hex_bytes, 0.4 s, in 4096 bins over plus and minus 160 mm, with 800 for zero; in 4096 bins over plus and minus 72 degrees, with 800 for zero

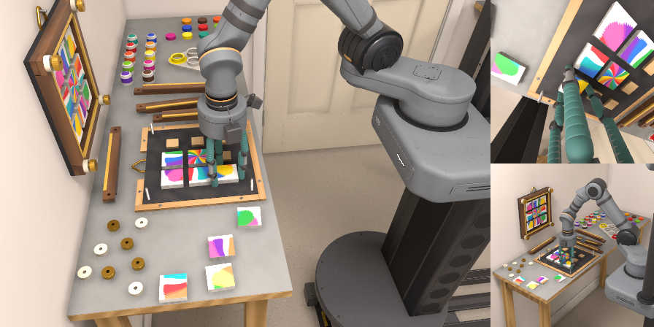R -46 675 680, 0 100 0, -99 0 14, 59. Camera 700, 0 69 72, 100 0 0

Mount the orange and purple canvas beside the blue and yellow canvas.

8008008008008008006C4
